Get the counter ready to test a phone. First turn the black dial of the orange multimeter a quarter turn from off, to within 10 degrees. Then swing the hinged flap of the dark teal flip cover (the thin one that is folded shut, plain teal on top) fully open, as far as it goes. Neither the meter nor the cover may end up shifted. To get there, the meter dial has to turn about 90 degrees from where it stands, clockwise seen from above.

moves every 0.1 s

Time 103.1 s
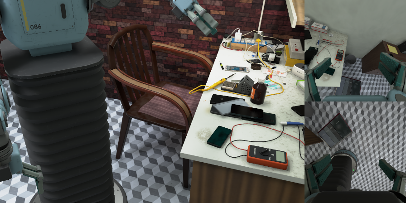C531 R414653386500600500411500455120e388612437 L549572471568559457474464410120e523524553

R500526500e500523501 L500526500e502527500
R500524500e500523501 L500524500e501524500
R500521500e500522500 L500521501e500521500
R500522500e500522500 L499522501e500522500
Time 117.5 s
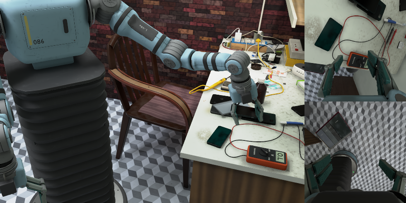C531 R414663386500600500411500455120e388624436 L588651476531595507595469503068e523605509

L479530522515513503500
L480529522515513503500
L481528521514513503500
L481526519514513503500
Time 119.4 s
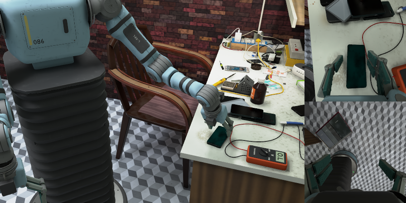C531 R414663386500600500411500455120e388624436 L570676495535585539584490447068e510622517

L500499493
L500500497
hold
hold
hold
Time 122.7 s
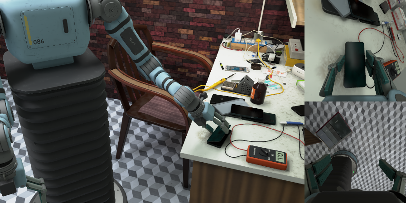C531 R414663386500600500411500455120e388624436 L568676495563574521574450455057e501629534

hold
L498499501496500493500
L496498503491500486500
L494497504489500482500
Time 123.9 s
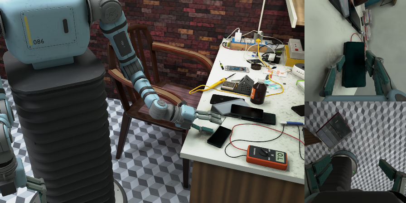C531 R414663386500600500411500455120e388624436 L563674498596530502529406482057e480636546

L498500500498501496504
L500500501500500500500
L500500501501500501500
L501499501503500506500
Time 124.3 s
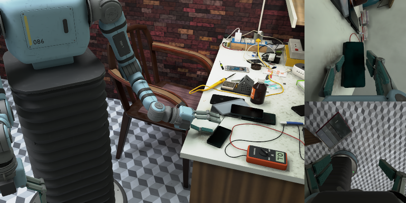C531 R414663386500600500411500455120e388624436 L563674498596527501526405483061e479636546

L502498500507501512500
L503497499509502516500
L504497499509503517500
L504497498509503517500
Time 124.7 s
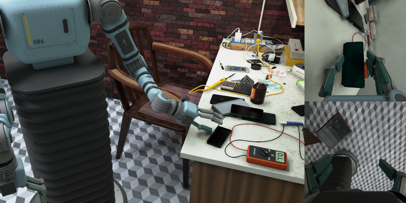C531 R414663386500600500411500455120e388624436 L564673498589545502544415472062e486633549

L503498498509503518500
L502499499509503519500
L502499500508503519500
L501498500507503519500
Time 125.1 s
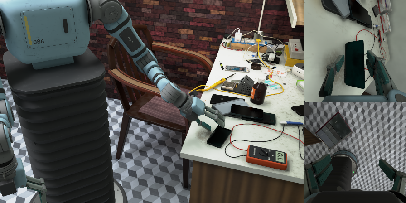C531 R414663386500600500411500455120e388624436 L565673498577564505560430462062e497627549

L501497501506503520500
L499497503506503520500
L497496504505503520500
L495494505504503520500
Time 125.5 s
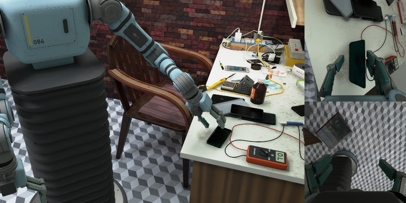C531 R414663386500600500411500455120e388624436 L564672498555583509576455452062e508620548

L494492506502502519500
L493492507501502516500
L491493508500502513500
L489494509500501509500
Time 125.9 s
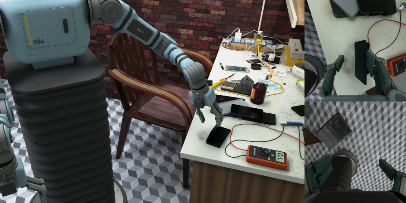C531 R414663386500600500411500455120e388624436 L561669501535593509582474448062e516610551

L488496509
L485499510
L484502511500499501500
L486506510
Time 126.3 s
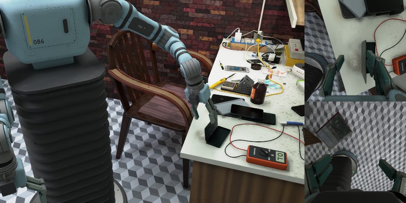C531 R414663386500600500411500455120e388624436 L556668504532594509582477448062e518604556

L488510509
L490513507
L491512505
L493500503
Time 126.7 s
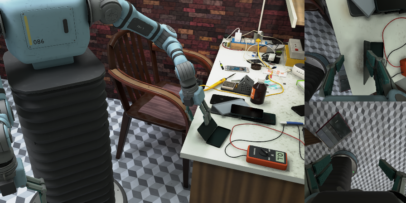C531 R414663386500600500411500455120e388624436 L550673508531595509583478449061e515606559

L495486500501500499540
L498475493501499494540
L499469485501497489540
L500469481501497487540
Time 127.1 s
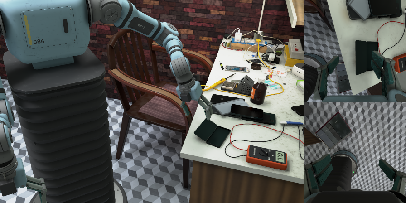C531 R414663386500600500411500455120e388624436 L549664505538592510581471450097e517604558

L500472481501497487523
L501480486501498490500
L501487491500498493500
L500494496
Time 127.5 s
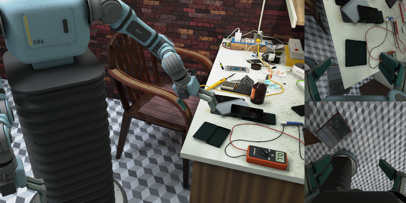C531 R414663385500600500411500455120e388624436 L549656499550586512578461451120e512614551

hold
hold
hold
hold
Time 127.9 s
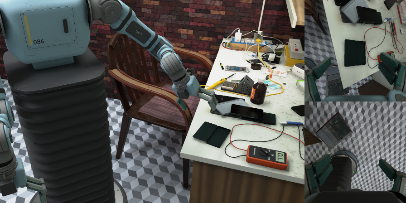C531 R414663386500600500411500455120e388624436 L549655499551585512578460452120e512615551

hold
hold
hold
hold
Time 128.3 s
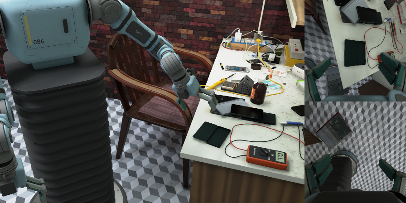C531 R414663386500600500411500455120e388624436 L549655499551585512578460452120e512615551

hold
hold
hold
hold
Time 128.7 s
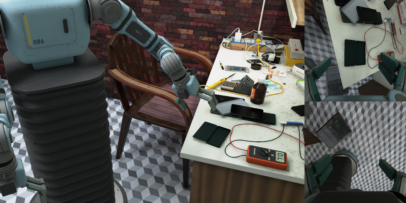C531 R414663386500600500411500455120e388624436 L549655499551585512578460452120e512615551

done
